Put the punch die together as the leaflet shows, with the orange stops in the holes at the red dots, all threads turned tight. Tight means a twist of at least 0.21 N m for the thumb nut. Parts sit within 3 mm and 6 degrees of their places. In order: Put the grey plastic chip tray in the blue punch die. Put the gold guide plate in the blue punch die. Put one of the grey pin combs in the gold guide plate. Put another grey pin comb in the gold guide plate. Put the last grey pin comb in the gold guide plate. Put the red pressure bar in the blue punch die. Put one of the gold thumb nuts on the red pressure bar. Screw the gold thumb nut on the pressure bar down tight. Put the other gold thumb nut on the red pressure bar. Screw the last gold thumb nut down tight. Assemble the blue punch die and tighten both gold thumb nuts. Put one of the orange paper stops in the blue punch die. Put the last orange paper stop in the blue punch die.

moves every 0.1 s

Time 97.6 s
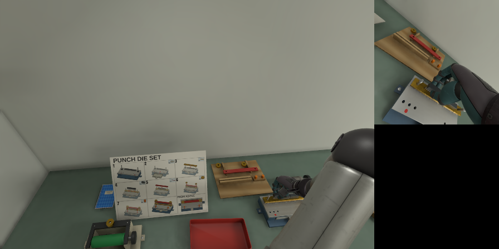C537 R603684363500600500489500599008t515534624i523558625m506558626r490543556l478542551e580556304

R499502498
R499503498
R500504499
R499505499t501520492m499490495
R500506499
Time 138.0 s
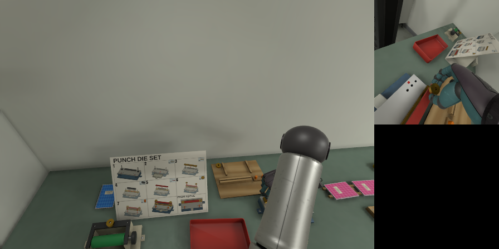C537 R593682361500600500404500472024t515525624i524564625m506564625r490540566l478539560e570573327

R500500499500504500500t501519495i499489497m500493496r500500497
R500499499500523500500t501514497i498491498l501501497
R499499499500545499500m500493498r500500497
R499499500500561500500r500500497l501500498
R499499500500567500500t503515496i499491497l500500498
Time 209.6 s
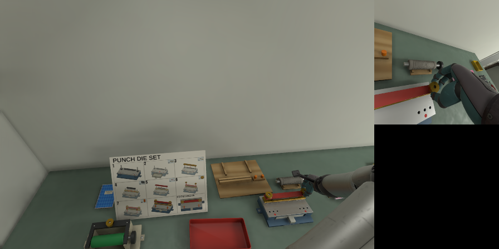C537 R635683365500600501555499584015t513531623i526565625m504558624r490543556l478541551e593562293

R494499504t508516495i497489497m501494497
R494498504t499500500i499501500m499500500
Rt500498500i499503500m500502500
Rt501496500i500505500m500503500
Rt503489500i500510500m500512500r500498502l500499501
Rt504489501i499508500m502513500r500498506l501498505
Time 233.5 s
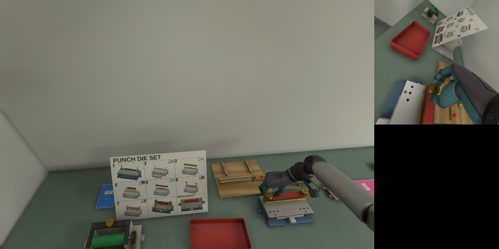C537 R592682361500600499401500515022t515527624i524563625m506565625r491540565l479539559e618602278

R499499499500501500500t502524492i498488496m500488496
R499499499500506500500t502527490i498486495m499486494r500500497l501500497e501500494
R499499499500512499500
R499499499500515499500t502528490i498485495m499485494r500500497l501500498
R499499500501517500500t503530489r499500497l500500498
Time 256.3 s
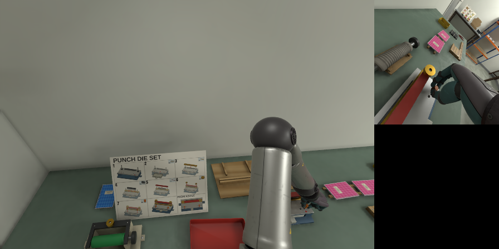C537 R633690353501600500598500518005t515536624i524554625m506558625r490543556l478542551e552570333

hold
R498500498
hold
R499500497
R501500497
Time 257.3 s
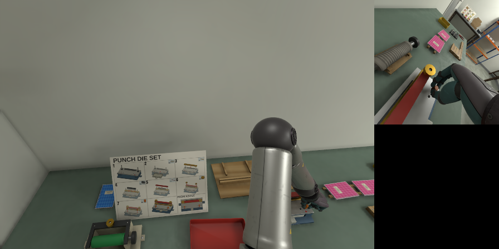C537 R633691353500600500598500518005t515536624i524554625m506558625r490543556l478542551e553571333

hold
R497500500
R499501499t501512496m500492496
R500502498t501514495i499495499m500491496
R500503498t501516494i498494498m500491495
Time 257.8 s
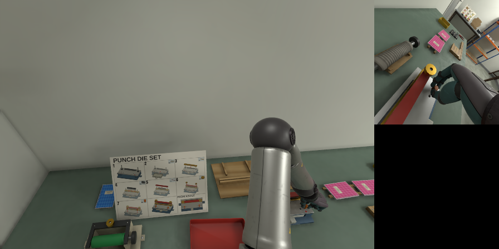C537 R633691353501600500598499518004t515537624i524554625m506558625r490543556l478542551e552571333

R500504499
R500503499t501511496i499497498m500493496r500501500
R500502499t501510497m499493497
R500502499
Ri499497499
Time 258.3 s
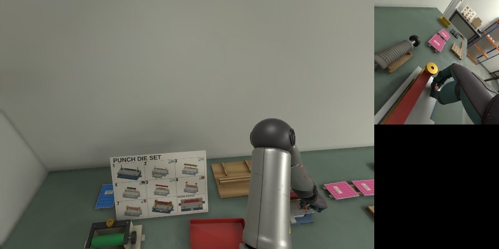C537 R633693353500600500598500518005t515536624i523554624m506558624r490543556l478542551e553572334

hold
hold
Rt500509497m500494498
R500499499t500504499i500499500m500498499
Rt500499500i500501500m500501500
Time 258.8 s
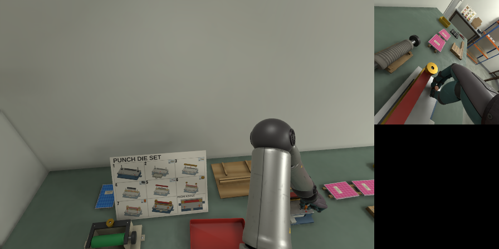C537 R633693353501600500598500518006t515536624i523555625m506558625r490543556l478542551e553572334

Rt500497500i500503500m500503500
R499499499t500495500i500505500m500505500
R499497499t500491500i500511500m500509500r500498504l500499503
R499491499t500493500m500507500r500499503
R500483499m501503501r500498507l501498506
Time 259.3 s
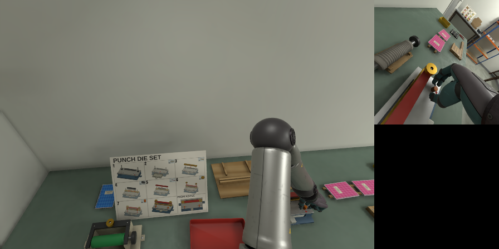C537 R633691353501600500598500518024t515527624i523566625m506567625r490542559l478541553e552571333

R500475499t500499500r500500504l501499503
R499469500r500500504
R496461504r500500502l500500502
R491457512r500500502
R479462530500501500500i500500501e467487495
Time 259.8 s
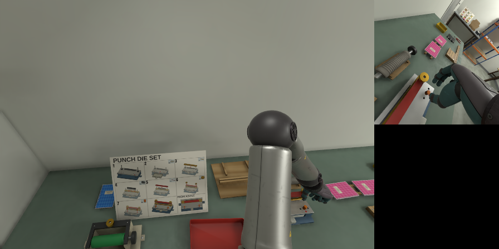C537 R631676356500600500598500518025t515527624i523567625m506567626r490541564l478539558e547562328

R468474547500502500500r500499502l500500502
R460486559500503500500
R457494563500503500500
R456499564500503500500l501500501
R457504562500503500500
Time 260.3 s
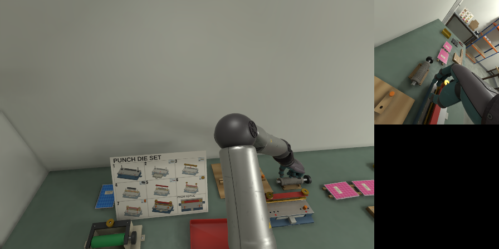C537 R614671382500600500599500514025t515527624i523567626m507567626r490540566l479539559e529568333

R460516558500503500500
R466528550
R477539533
R489542515
R497535503
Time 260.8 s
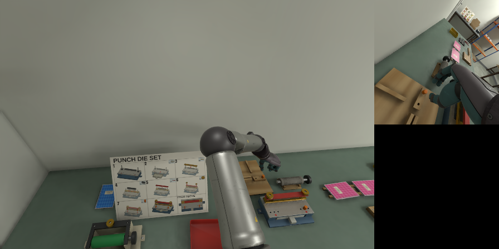C537 R603685399501600499599499512025t515527624i523567626m507567626r490540566l479539560e521584341

R500524499
R501512499501501500500
hold
R501501499
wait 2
R500499499
R500500499
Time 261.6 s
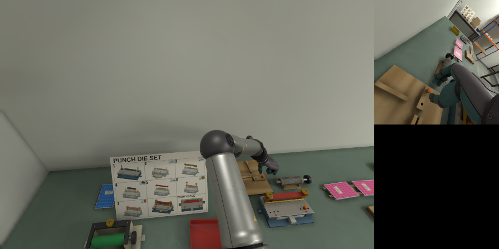C537 R603690399501600500599499511025t515527624i523567626m507567626r490540566l479539560e521589343

R501505500
R502511501
R502517501
R501519500t500505500i500494500m500494500
R500517499
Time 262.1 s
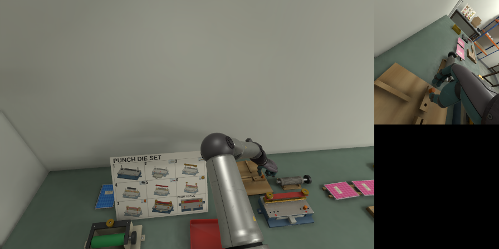C537 R603696399501600500599499511020t515529625i523564626m507564626r490540566l479539560e522593344

R500513498t500505500i500493500m500494500
R500507499t500505500i500493500m500494500
Rt500505500i500493500m500494500
Rt500505500i500493500m500494500
Rt500501499i500496499m500498499
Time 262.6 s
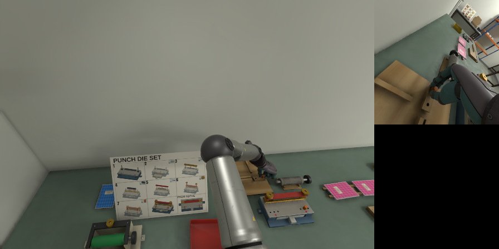C537 R603699399501600500599499511007t515534625i524555626m507557627r490540566l479539560e522595345

Rt500508497i499496498m499496497r500500499l500500499
Rt501514495i499495497m499493496r500500497l500500497
Ri499496498m499494497
R501498499t501512496m500493497r500500497
R501491499r500500497l501501498
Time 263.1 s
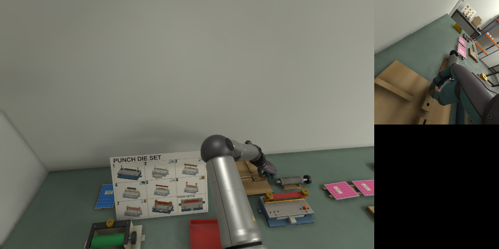C537 R603699399501600500599499511004t516536624i523553625m506557625r490540563l479539557e522595345

R501483499l501501498
R500473499t500511497r500500497l501501498
R500465498r500500497l500500498
R499453495
R499445488500499500500r500501497l500500498
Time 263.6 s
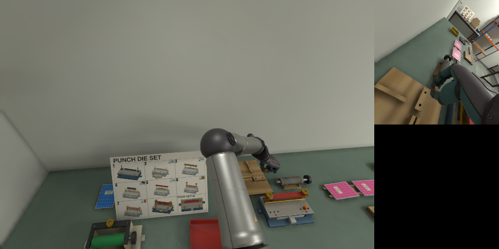C537 R603684398501600500599499511005t516535624i523553625m506557626r490540559l479540554e521587342

R497449470
R495461450500498500500
R493477435500497500500r499501499l500501499
R492488428500497500500
R492497426499497501500t500513495m499492496r499501499l500501499
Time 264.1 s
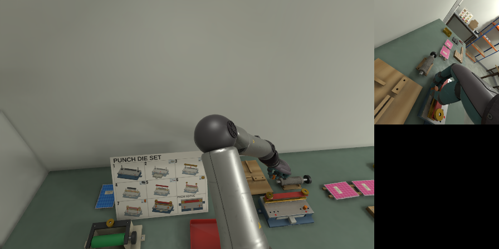C537 R600671375501600500599499515005t516536624i523553625m506557626r490542557l478541552e516566330

R492504427499497501500t500514495i499495498m499491496r500501499
R493514432499497500500t500516494i499494498m499490495
R493524440
R496533460500499500500r500501500
R498537479i498496498
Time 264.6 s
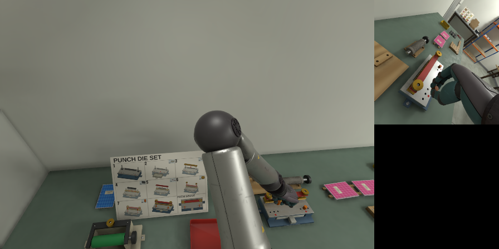C537 R598680350501600500598499518003t516537624i524552625m505557626r490543556l478542551e516560325

R500532493t499510497i499498499m500492496
R501523498
R501512499
hold
hold
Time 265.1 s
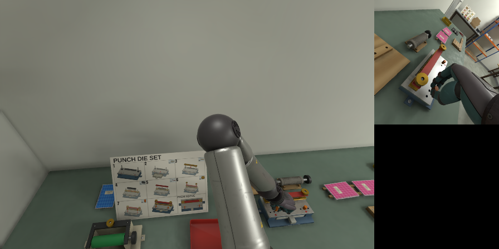C537 R598688349500600500598500518004t515536624i524553625m506557625r490543556l478542551e518566330

hold
hold
hold
hold
R501500500
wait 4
R500501499
R499503499
R499504500
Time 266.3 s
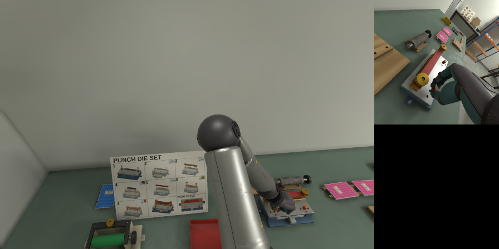C537 R597689349500600500598500518004t515536624i524553625m506557625r490543556l478542551e518567331

R500504500
R500504499
R501504499t498510497i499499500m500491496
R501503499
R501502500
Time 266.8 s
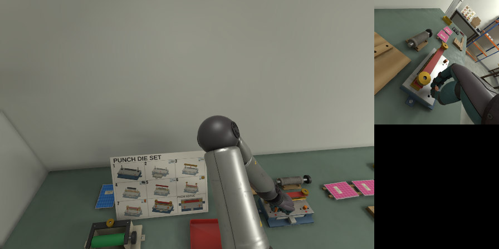C537 R598690349500600500598500518004t515536624i523553625m506558626r490543556l478542551e518569332

R499501500
hold
R499500499
R500500497
R501500497
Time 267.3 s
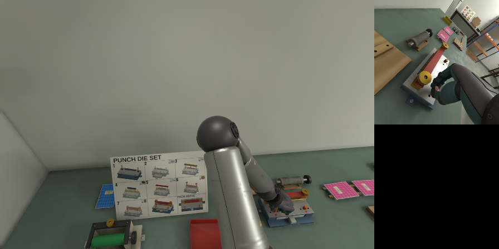C537 R597691349500600500598500518004t515536624i523553625m506558626r490543556l478542551e518569332

R502500497
R502500499
R502500501
R501500502
R500500502
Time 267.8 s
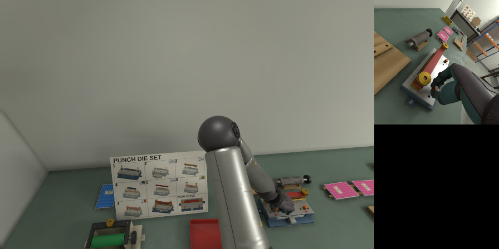C537 R598691350500600500598500518004t515536624i523553625m506558626r490543556l478542551e519569332

R498500500
R498500499
R499501498
R501502498
R501504498
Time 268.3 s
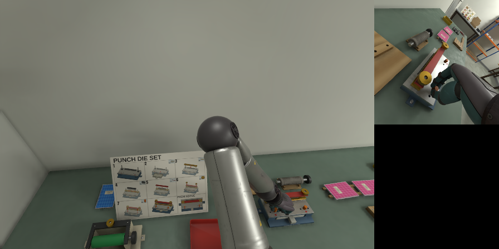C537 R597691350500600500598500518004t515536624i523553625m506558626r490543556l478542551e518569333

Rt498512496i500497499m500490495
R500504499t498510496i500498499m500491495
R500503499
hold
R500501499
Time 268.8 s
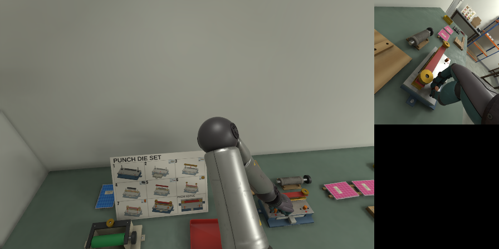C537 R597693349500600500598500518004t514536624i523552625m506558625r490543556l478542551e519571333

R500501499
hold
hold
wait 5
Rt500505499i500499500m500495498
R500499499t499500500i500499500m500499500
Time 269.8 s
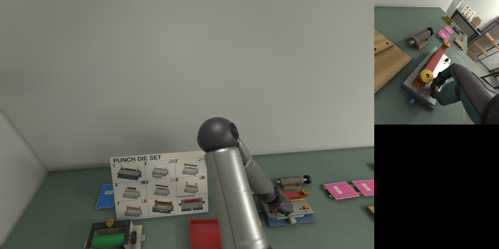C537 R597693349500600500598500518004t514536624i524552625m506558625r490543556l478542551e519571334

Rt500498500i500502500m500502500
Rt500496500i500505500m500504500
Rt500491500i501513500m500509500r500499502l500499501
R501498499i501515500m500509500r500500504l500498504
R501491499t501496500i500510500m500505500r500499504l500499503
